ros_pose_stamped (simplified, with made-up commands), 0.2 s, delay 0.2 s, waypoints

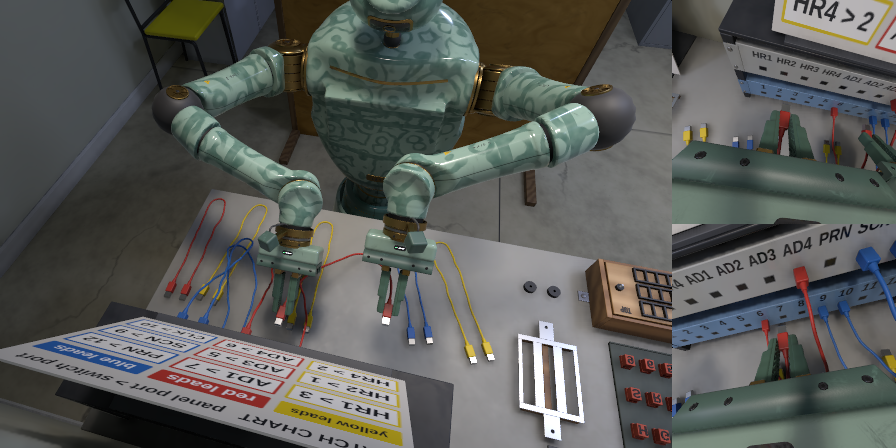R 644 -105 120, 76 0 -65, -2 -100 -2, 14. L 630 84 187, 71 -1 -71, -2 -100 -1, 14. Base. Camera 901 67 805, -55 -14 -82, -22 97 -2
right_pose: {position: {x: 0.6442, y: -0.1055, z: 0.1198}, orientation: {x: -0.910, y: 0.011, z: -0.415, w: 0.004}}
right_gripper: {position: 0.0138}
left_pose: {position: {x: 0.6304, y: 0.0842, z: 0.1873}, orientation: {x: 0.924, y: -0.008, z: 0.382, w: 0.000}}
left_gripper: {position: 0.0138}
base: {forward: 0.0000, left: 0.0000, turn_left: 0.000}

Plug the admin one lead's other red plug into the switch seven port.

right_pose: {position: {x: 0.6854, y: -0.1054, z: 0.0632}, orientation: {x: -0.909, y: 0.011, z: -0.416, w: 0.003}}
right_gripper: {position: 0.0002}
left_pose: {position: {x: 0.6322, y: 0.0820, z: 0.1875}, orientation: {x: 0.923, y: -0.009, z: 0.386, w: 0.001}}
left_gripper: {position: 0.0000}
base: {forward: 0.0000, left: 0.0005, turn_left: 0.000}
